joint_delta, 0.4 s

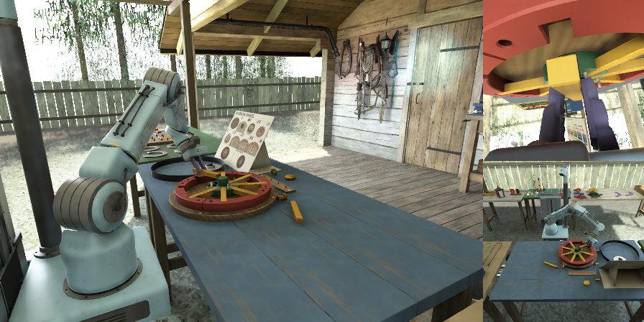R joints -46 49 21 82 -75 101 -62, 425 397 93, 24 -57 -78, 92 39 1, 17. Torso joints 509. Base. Camera 96 -670 413, 42 87 -25, 90 -44 -3

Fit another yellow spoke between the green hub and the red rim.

R500510501503501487515484 B500500500
